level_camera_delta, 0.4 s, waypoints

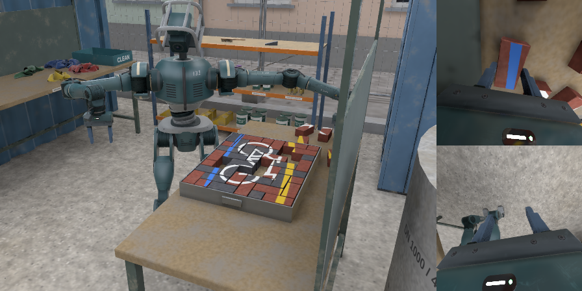R -498 641 1473, 0 100 1, -100 0 -9, 68. L 615 751 1741, 0 100 0, -89 0 46, 52. Base. Camera 811, 0 41 91, 100 0 0

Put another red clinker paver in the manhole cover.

R499500500500500500500 L460413482500500500489 B500500500
